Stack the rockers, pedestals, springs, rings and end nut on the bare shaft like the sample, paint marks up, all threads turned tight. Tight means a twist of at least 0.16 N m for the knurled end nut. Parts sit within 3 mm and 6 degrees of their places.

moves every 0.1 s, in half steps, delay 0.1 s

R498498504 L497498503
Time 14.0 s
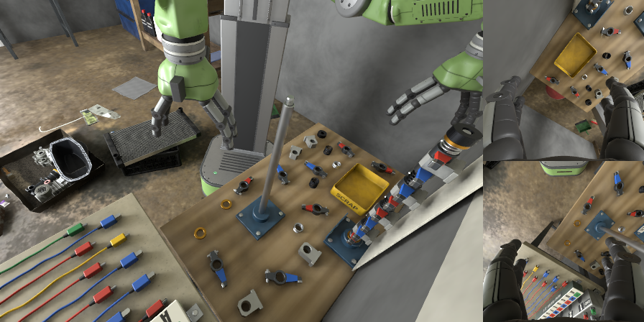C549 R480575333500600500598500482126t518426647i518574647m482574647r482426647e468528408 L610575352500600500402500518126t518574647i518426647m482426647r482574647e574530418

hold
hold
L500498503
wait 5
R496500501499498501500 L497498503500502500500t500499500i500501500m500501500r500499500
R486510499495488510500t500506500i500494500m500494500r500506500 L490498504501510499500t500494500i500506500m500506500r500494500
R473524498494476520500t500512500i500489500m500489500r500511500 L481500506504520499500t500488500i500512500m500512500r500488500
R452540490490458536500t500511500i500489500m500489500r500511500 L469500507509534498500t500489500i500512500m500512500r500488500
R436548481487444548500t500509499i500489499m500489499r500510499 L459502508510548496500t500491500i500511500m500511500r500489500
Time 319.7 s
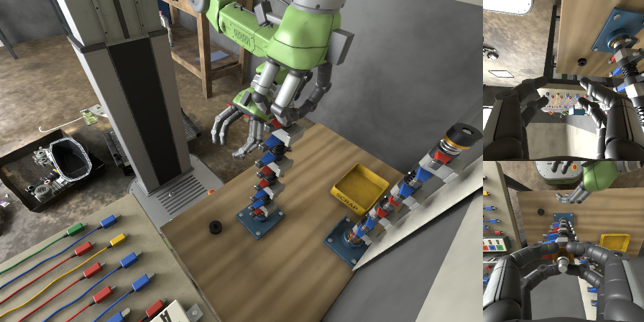C549 R520554322500600500575500567008t519487630i518511630m482508630r482491630e451507352 L497599348455574450575500433050t519533647i518467647m482467647r482533647e476538438

hold
hold
R494500503499498499500t500502499i500496498m500499499r500502499
Rt500501500i500500501m500500501r500501500
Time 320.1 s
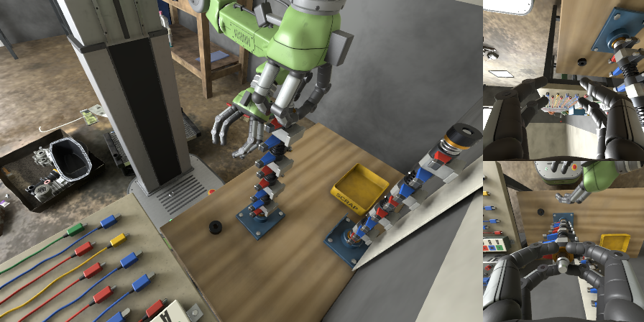C549 R520554322500600500574500567008t519487630i518511630m482508629r482491630e451507352 L497599348455574450575500433050t519533647i518467647m482467647r482533647e476538438

Rt500499500i500501500m500501500r500499500
R494500503t500498500i500502500m500502500r500498500
R494502503t500497499i500502499m500503500r500497500
R494504503t500497499i500503499m500504500r500496500
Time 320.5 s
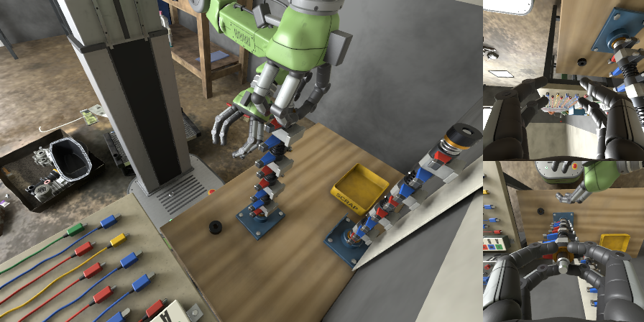C549 R520555322500600500574500567012t519485630i518514630m482509629r482490630e450508352 L497599348455574450575500433050t519533647i518467647m482467647r482533647e476538438

Rt500495500i500506500m500511501r500490501
Rt500497501i500507501m500512502r500489501
R497502503i500504501m500512502r500493501
Ri500501500m500504501r500498500
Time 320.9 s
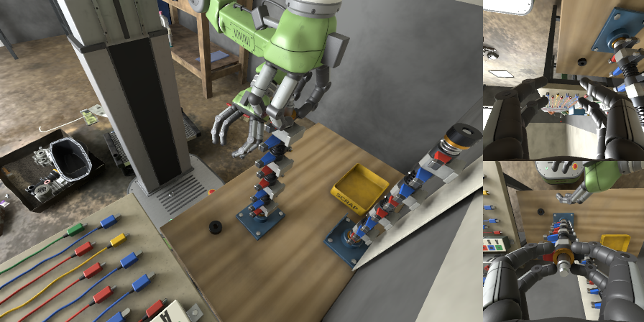C549 R520555322500600500574500567023t519481630i518520630m482519630r482481631e450508352 L497599348455574450575500433050t519533647i518467647m482467647r482533647e476538438

Ri500499500m500499500r500501500
hold
Rt500504500i500497500r500503500
R497498500t500505500i500495500m500495500r500505500
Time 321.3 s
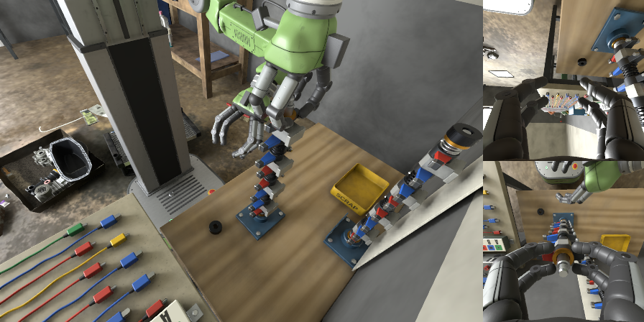C549 R520555322500600500574500567022t519481631i518519631m482520631r482481631e450508352 L497599348455574450575500433050t519533647i518467647m482467647r482533647e476538438

R499498499i500495500m500495500r500505500
Rt500503500i500495500m500495500r500505500
Rt500503500i500495500m500495500r500505500
Ri500495500m500495500r500505500
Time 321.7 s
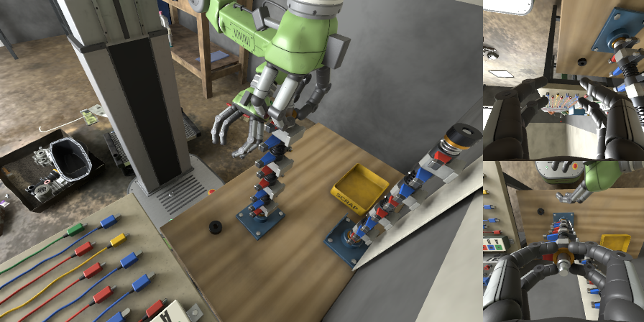C549 R520555322500600500574500567012t519486631i518514631m482515631r482486631e450508352 L497599348455574450575500433050t519533647i518467647m482467647r482533647e476538438

Rt500498500i500500499m500495500r500501500
Rt500500498i500497498m500498498r500503498
Rt500503497i500494496m500496496r500506496
Rt500503498i500496498m500498497r500504497
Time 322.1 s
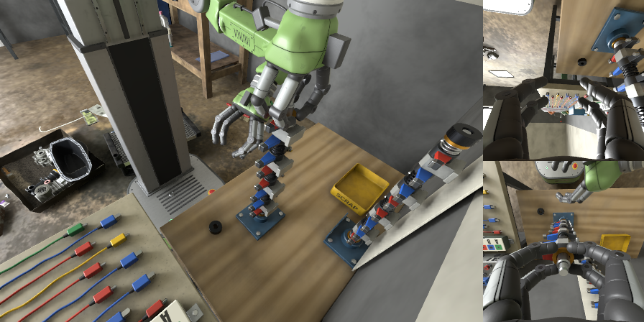C549 R520555322500600500574500567010t519486630i518512630m482512630r482488630e450508352 L497599348455574450575500433050t519533647i518467647m482467647r482533647e476538438

Rm500498499
hold
hold
Rm500498499r500503499
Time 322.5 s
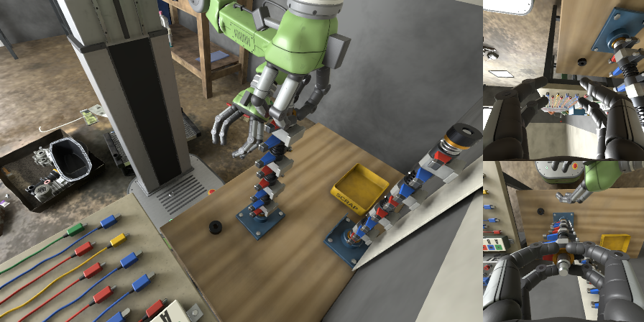C549 R520555322500600500574500567008t519487629i518511630m482512629r482489630e450508352 L497599348455574450575500433050t519533647i518467647m482467647r482533647e476538438

R497496500501500501500
R497494500
R499490501
R499484501
R497478500
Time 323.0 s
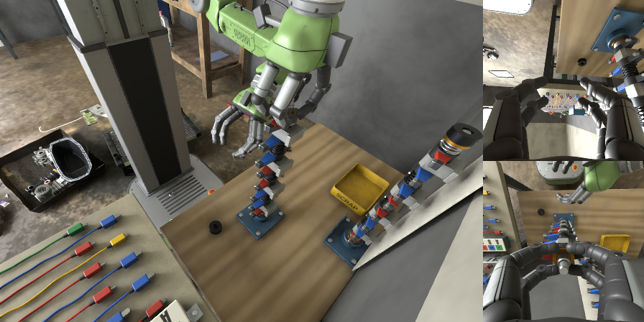C549 R520555322499600500574500567008t519487629i518511630m482512629r482489630e451507352 L497599348455574450575500433050t519533647i518467647m482467647r482533647e476538438

R497474500i500497499
R499474501i500496498m500497499
R499482501r500503498
hold
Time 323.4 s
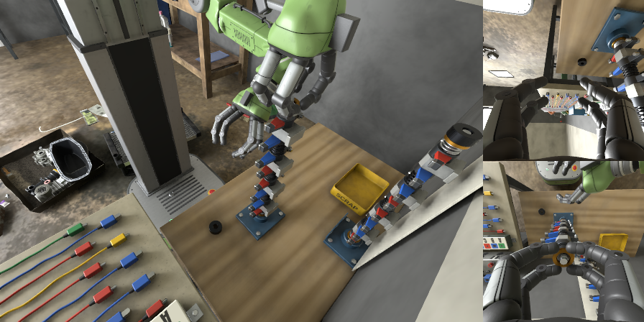C549 R520550322500600500574500567008t519487629i518511630m482512629r482489630e451504352 L497599348455574450575500433050t519533647i518467647m482467647r482533647e476538438

Ri500497499m500498499
R496498501r500503499
hold
hold
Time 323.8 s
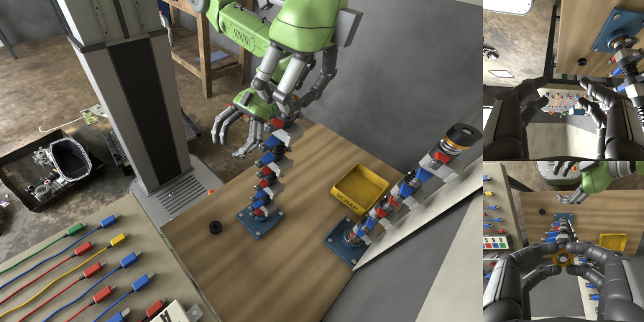C549 R520549322499600500574500567008t519487629i518511630m482511629r482489630e451503352 L497599348455574450575500433050t519533647i518467647m482467647r482533647e476538438

R499480501
R499460501
R486452491
R468464475501500499500
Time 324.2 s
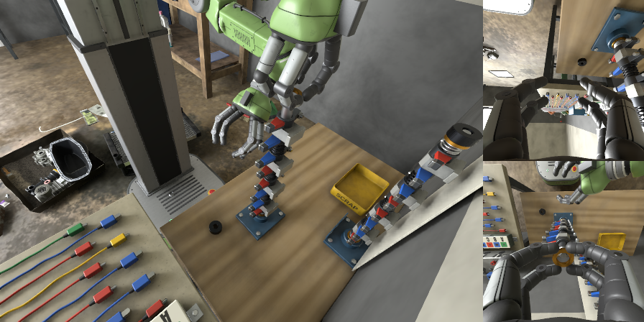C549 R520545322500600500574500567008t519487629i518511630m482511629r482489630e451501352 L497599348455574450575500433050t519533647i518467647m482467647r482533647e476538438

R449492457e472508485
R437524447e464526484
R432564441r500503498e460546486 Le503496497
R433590439
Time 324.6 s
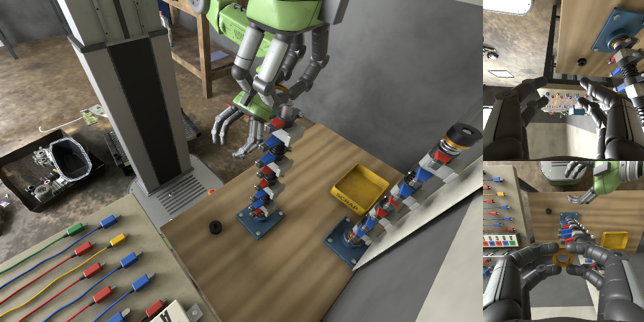C549 R510545313501600501574499567008t519487629i518511630m482511629r482489630e443504348 L497599348455574450575500433050t519533647i518467647m482467647r482533647e476538438

R441616451
R453626461i500497498
R467632473i500496498m500497499
R475636482t500502499m500497498r500504498
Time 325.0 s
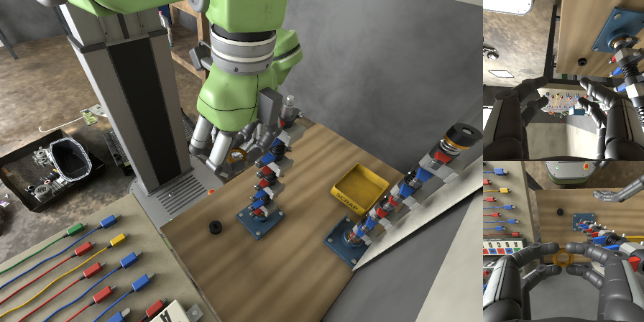C549 R500566303500600502574499567008t519487629i518511630m482511629r482489630e438516347 L497599348455574450575500433050t519533647i518467647m482467647r482533647e476538438

R482638487497496500500i500495498
R486638488496494498500m500497498
R489638488497492497500
R491638487497492497500
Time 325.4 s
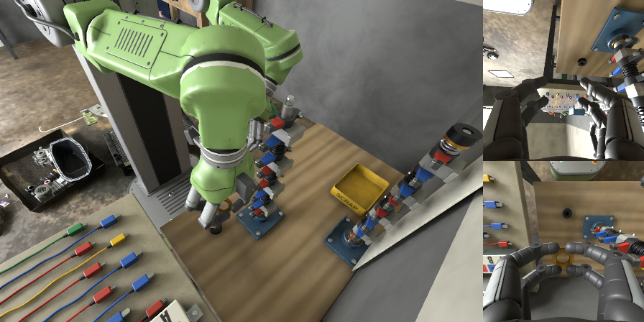C549 R495598299499600501572499569006t519488629i518510630m482511629r482489630e435530346 L497599348455574450575500433050t519533647i518467647m482467647r482533647e476538438

R492638488499490499500
R493634490496490498500
R495620491496490498500
R496600496497492497500
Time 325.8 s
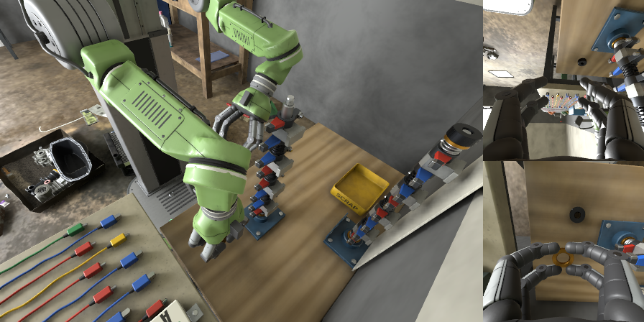C549 R494623297499600502568499573006t519488629i518510630m482511629r482489630e438534342 L497599348456574450575500433050t519533647i518467647m482467647r482533647e476538438

R499570499
R500546500497498497500
R501524499
R501514501
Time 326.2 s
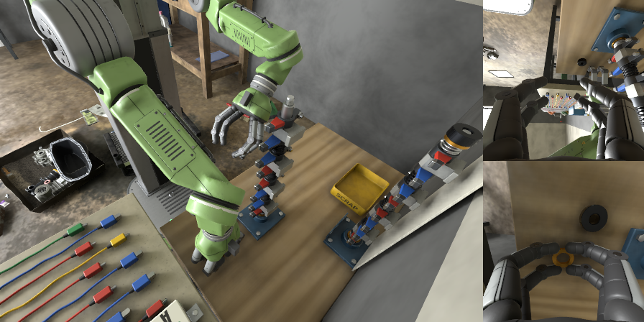C549 R493640296500600501565499576006t519488629i518510630m482510629r482489630e445533336 L497599348455574450575500433050t519533647i518467647m482467647r482533647e476538438

R500506503
Rt499500500i500498499m500499500r500503499
hold
hold
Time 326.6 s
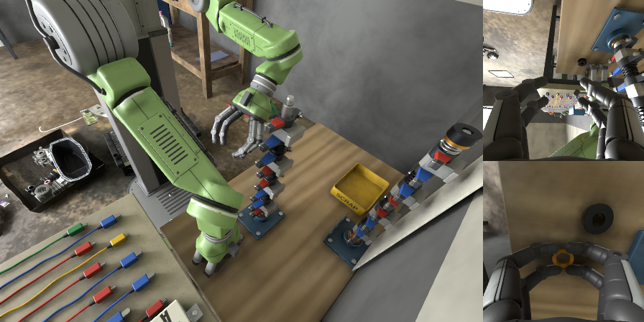C549 R493642296500600500565499576007t518487629i518510630m482511629r482489630e446532335 L497599348455574450575500433050t519533647i518467647m482467647r482533647e476538438

Rt500501500
Rr500502499
Rt500499500i500501499m500501500r500499499
R499498501499500501500t500495500i500507500m500507500r500494500
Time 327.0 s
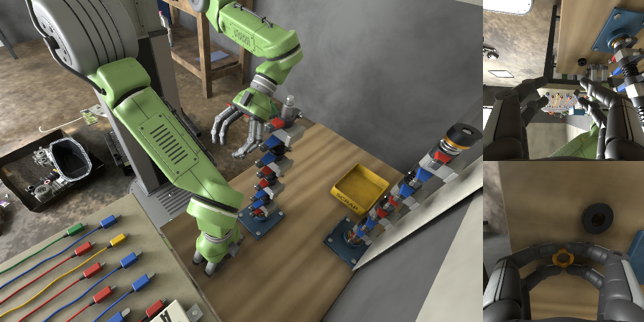C549 R493642296500600500565499576007t518487630i518511630m482511629r482489630e446532335 L497599348455574450575500433050t519533647i518467647m482467647r482533647e476538438

Rt500492501i500510501m500510501r500490501
R499494501t500492501i500510501m500510501r500490501
R497484503t501496501i500506501m500506501e485514511
R496474501500498500500r500497500e477522519
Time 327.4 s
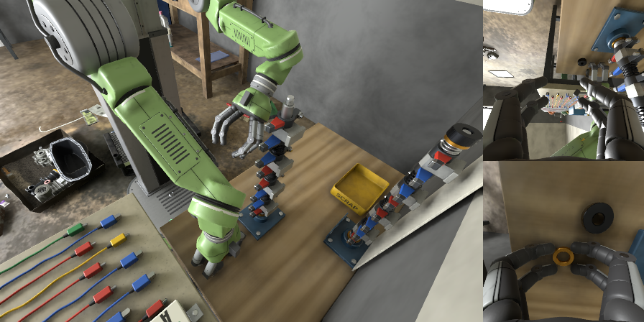C549 R493642296500600500565500576023t518480630i518519630m482519630r482481630e447532335 L497599348455574450575500433050t519533647i518467647m482467647r482533647e476538438

R497466503e477518519
R497466503
R499478501
hold
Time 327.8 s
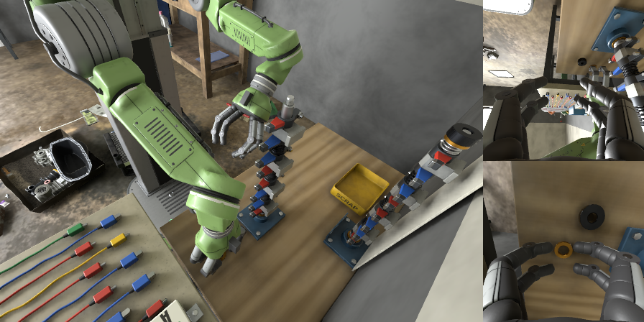C549 R493636296500600500564500577027t519478631i518522631m482522630r482478630e441536340 L497599348455574450575500433050t519533647i518467647m482467647r482533647e477537438

hold
hold
hold
Le499516501
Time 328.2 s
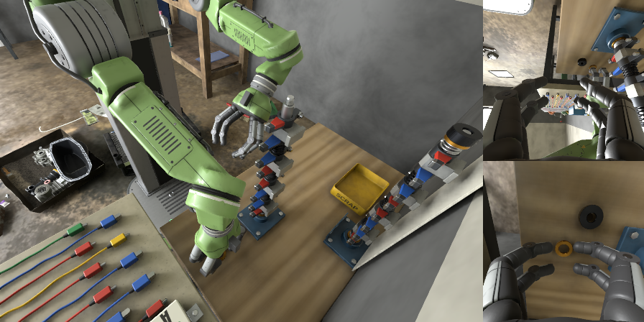C549 R493635296500600500564500577027t519478631i518522631m482522630r482478630e441536340 L497599348455574450575500433050t519533647i518467647m482467647r482533647e477537437

Re503498497 Le499532501
Le499534501
Re504486496 Le500526500
Re504490496 Le500530500
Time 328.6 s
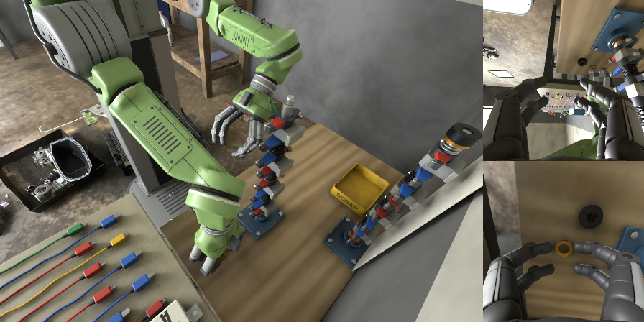C549 R493635296500600500564500577027t519478631i518522631m482522630r482478630e441536340 L497599348455574450575500433050t519533647i518467647m482467647r482533647e476543438

R499490501t500496500i500504500m500504500r500497500 L503498506500498500500
R497478503t500490501i500509500m500509500r500491500 L509496522501492499500
R499456501500494500500 L521492540503484497500e479502525
R497442506500482500500e481504518 L533490565504476496500e465500535
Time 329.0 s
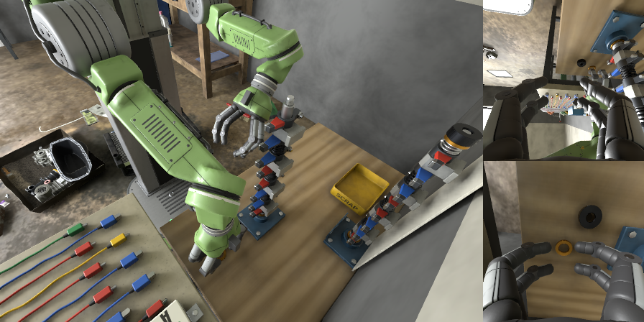C549 R493633296500600500564500577034t519474631i518525631m482525631r482475631e440536340 L498599349457574449576500435050t519533647i518467647m482467647r482533647e475545440

R492434512500466500500t500498499e474512524 L545488584506468497500e453496538
R483438526500446500500 L555486601507462496500e444496533
R471444543501432501500 L564486610509458495500e438500522
R462452557501428501500 L566486613510456496500e442502505
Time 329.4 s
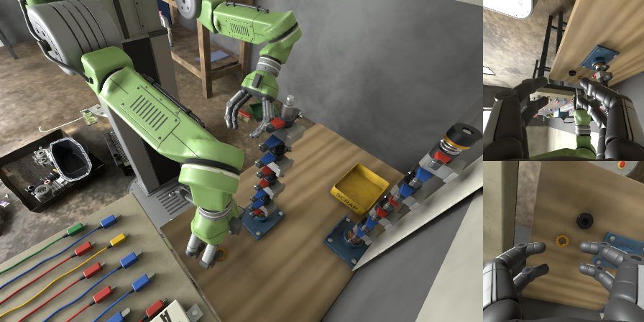C549 R492621298500600499545500589046t519468631i518530631m482531631r482469631e434538346 L508596365470577444588500453050t519533647i518467647m482467647r482533647e465545447

R456458565501428501500 L566486613511456498500e451502488
R450466573501430501500 L566484613511456498500e464502476
R450470582501432499500e465506533 L566486613511456498500e479510468
R455474590503434494500e430512560 L566486613510456499500e494514464
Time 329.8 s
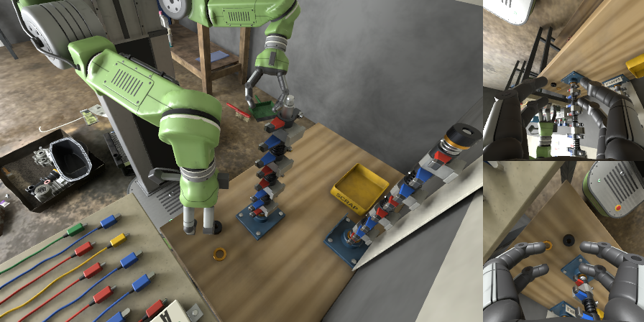C549 R483612311500600499496501600046t519468631i518531631m482531631r482469631e422542358 L522593389490581443598500483050t519533647i518467647m482467647r482533647e454545446

R464476599505438490500 L569484613511456500500
R470480606508440488500 L569484613511456500500
R477480608510444485500 L568484614511456500500
R479484612513446485500 L566486613513458502500
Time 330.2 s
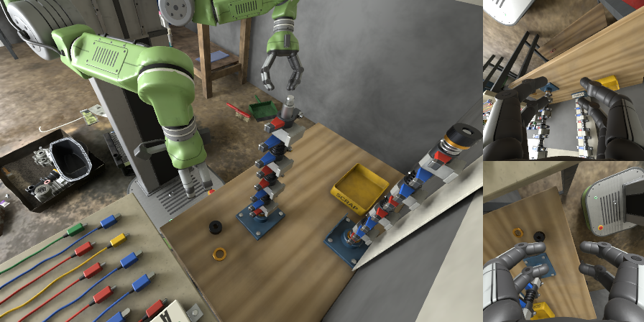C549 R476606330506600503453501588046t519468631i518531631m482531631r482469631e407543370 L536590412507585447599501514050t519533647i518467647m482467647r482533647e456547438

R479484615515450484500 L564486607513460502500
R474484616518452484500 L559486593510464502500
R470482618520454487500 L547488577507470502500
R466482616522456488500 L533490554507478502500
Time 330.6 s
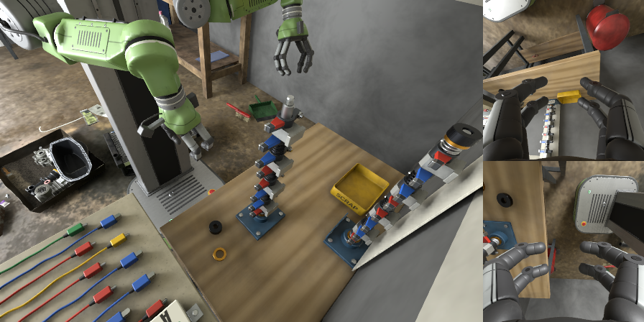C549 R471603354514598515424501566046t519468631i518531631m482531631r482469631e393542377 L549588434519588457591501541050t519533647i518467647m482467647r482533647e466547437

R460482613522456488500 L519494532504486502500
R455480610523456490500 L508498514
R449480610524456491500
R442478608526456493500
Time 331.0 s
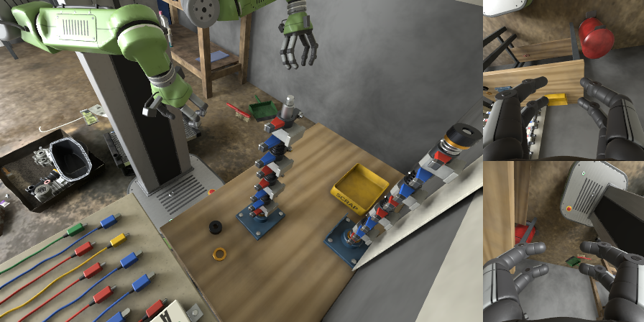C549 R462598381514593535407501536046t519468631i518531631m482531631r482469631e378538379 L554587442523589461586501551050t519533647i518467647m482467647r482533647e471547438

R437478602526456495500
R428476596526456498500
R422476589524454500500
R415476582524452502500
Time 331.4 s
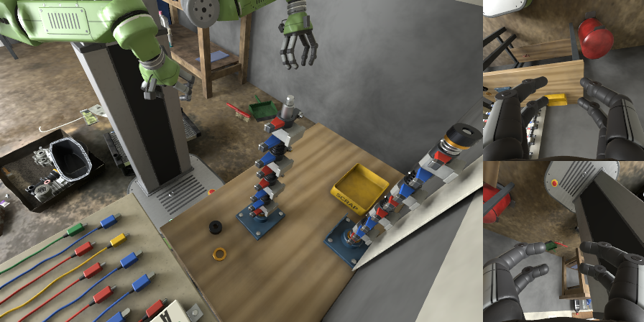C549 R451593399505586550400501509046t519468631i518531631m482531631r482469631e371536376 L554587442523589461586500551050t519533647i518467647m482467647r482533647e471547438

R410478570522450504500
R405478553521446505500
R407482535517446506500
R419488512511450506500
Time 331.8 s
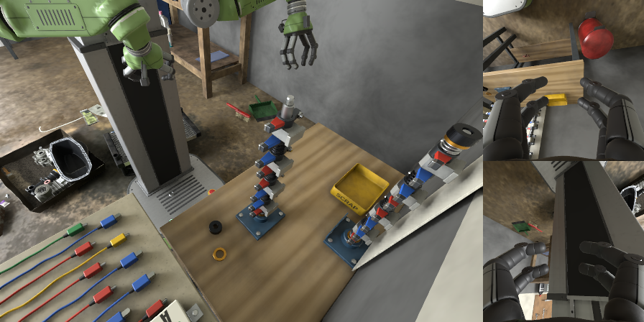C549 R429587415481578560405500469046t519468631i518531631m482531631r482469631e365532368 L554587442523589461586500551050t519533647i518467647m482467647r482533647e471547438

R435494497507460505500 L500498500
R456498491506470503500
R476500492503480503500
R490500495501490501500
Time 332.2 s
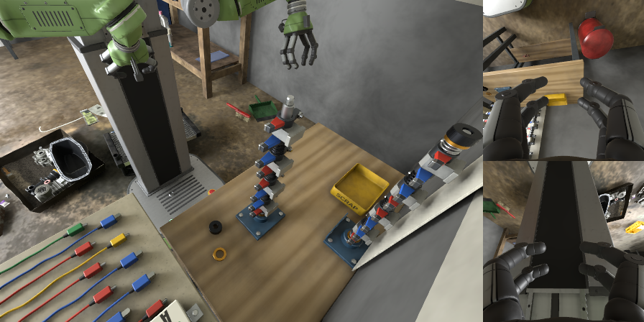C549 R417586414464575556416500446046t519468631i518531631m482531631r482469631e364531367 L554586442523589461586500551050t519533647i518467647m482467647r482533647e471547438

hold
hold
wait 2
R499500499
R499502499 L501500499
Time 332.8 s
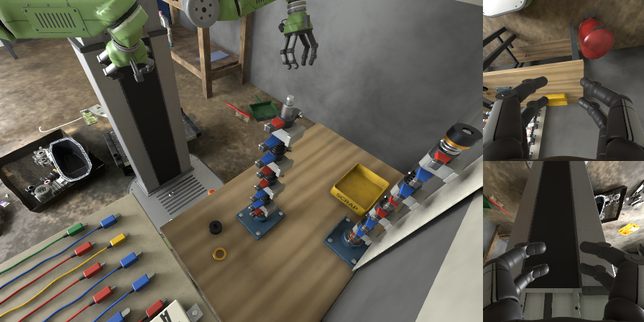C549 R416586414462574556417500444046t519468631i518531631m482531631r482469631e364531367 L554586442523589461586500551050t519533647i518467647m482467647r482533647e471547438

hold
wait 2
L500500500
R500504500e500508500 L500504500
R500512500e500516500 L500512500
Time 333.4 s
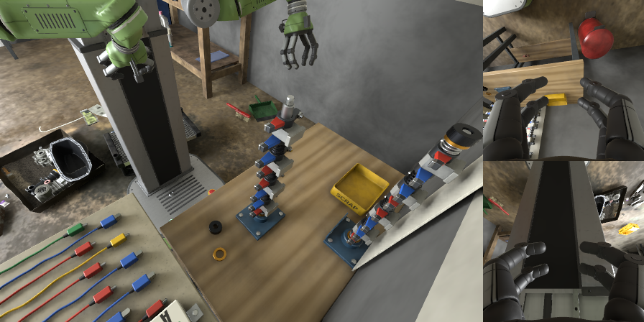C549 R416586414462574556417500444046t519468631i518531631m482531631r482469631e364532367 L555586442523589461586500551050t519533647i518467647m482467647r482533647e471547439

R500518500e500524500 L499518499e499518499
R499524499e499526499 L499524499e499524499
R497530500e499532499 L500530500e499532499
R499538501e499538499 L500538500e500538500
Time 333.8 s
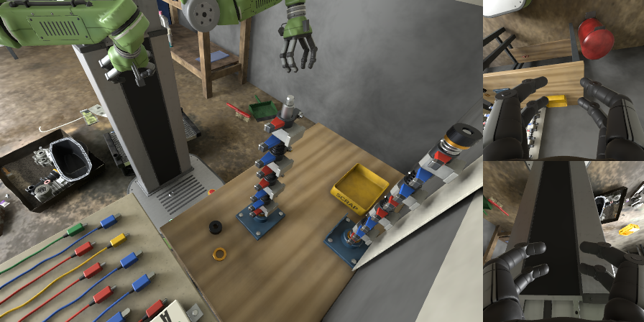C549 R416590413462574555417500444046t519468631i518531631m482531631r482469631e364536367 L555590442523589461586500551050t519533647i518467647m482467647r482533647e471551438

R500544500e501544499 L500544500e500544500
R500550500e500548500 L499550501e499548499
R500554500e500550500 L500554500e497550500
R500556500e500552500 L500556500e497550500
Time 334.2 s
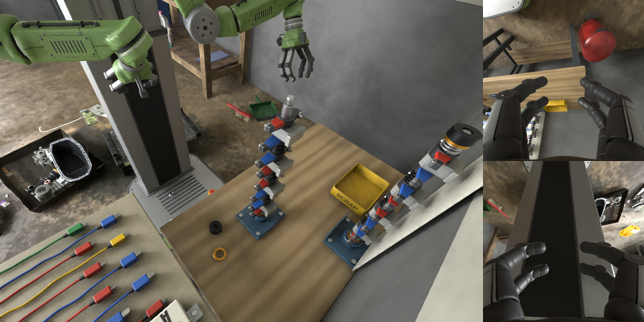C549 R416600414462574556417500444046t519468631i518531631m482531631r482469631e364547367 L555601442523589461586500551050t519533647i518467647m482467647r482533647e471562438

R500552500e500550500 L500552500e499550499
R500548500e500548500 L500548500e499548499
R499546499e500546500 L500544500e499546499
R499544499e500546500 L499544499e499546499
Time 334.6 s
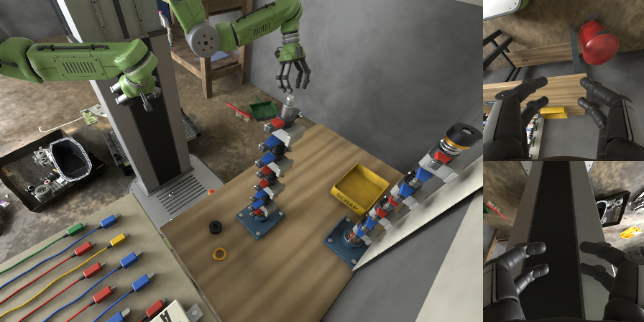C549 R416610414462574556417500444046t519468631i518531631m482531631r482469631e365555367 L555611442523589461586500551050t519533647i518467647m482467647r482533647e470570438

R500548500e500546500 L497548500e499548499
R500548500e501548499 L499550501e499548499
R500544500e500546500 L500544500e500546500
R500544500e500544500 L500542500e500544500
